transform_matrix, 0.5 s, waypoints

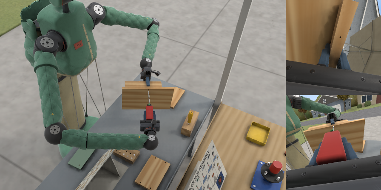R 769 -181 348, -50 87 0, 87 50 0, 42. L 643 30 339, 53 -84 -9, 8 -5 100, 18. Base. Camera 1259 -1173 1612, -34 62 -71, 87 49 2
right matrix: 0.004 0.866 -0.500 0.769 -0.003 0.500 0.866 -0.181 1.000 -0.002 0.005 0.348; gripper: 0.042
left matrix: 0.841 0.081 0.535 0.643 0.539 -0.052 -0.841 0.030 -0.040 0.995 -0.087 0.339; gripper: 0.018
base: 0.000 0.000 0.000

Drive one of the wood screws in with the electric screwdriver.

right matrix: 0.004 0.866 -0.500 0.769 -0.004 0.500 0.866 -0.181 1.000 -0.001 0.006 0.349; gripper: 0.032
left matrix: 0.862 -0.001 0.507 0.643 0.507 0.004 -0.862 0.031 -0.001 1.000 0.004 0.352; gripper: 0.001
base: 0.000 0.000 -0.001
